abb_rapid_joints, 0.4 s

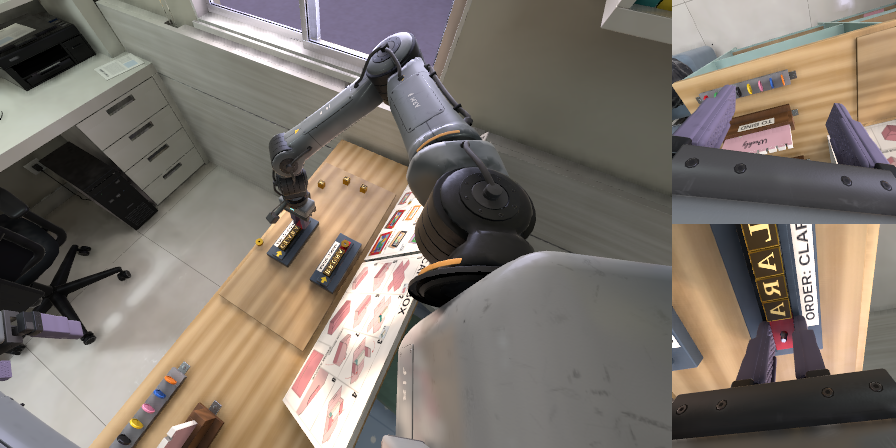R joints 89 79 -125 105 -56 -9 -135, 343 -478 54, 0 0 -100, 93 -38 0, 22. L joints 63 -23 -8 51 1 -115 156, 640 -34 330, 0 -6 -100, -74 -67 4, 94. Torso joints 659. Base. Head -81 60. Camera 170 -66 795, 7 -49 -87, -99 -15 0
T_ROB_R: MoveAbsJ [89.4,78.9,-124.6,104.7,-55.8,-8.5,-134.5], vmax, fine, tool0;
T_ROB_R: g_MoveTo 21.7;
T_ROB_L: MoveAbsJ [62.7,-23.0,-8.3,51.3,0.7,-115.0,156.0], vmax, fine, tool0;
T_ROB_L: g_MoveTo 94.0;
Set_torso [658.7];
Set_base [0.0,0.0,0.0];
Set_head [-81.5,60.2];

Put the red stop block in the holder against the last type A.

T_ROB_R: MoveAbsJ [89.4,78.9,-124.5,104.7,-55.9,-8.5,-134.5], vmax, fine, tool0;
T_ROB_R: g_MoveTo 36.7;
Set_base [-0.1,0.0,0.0];
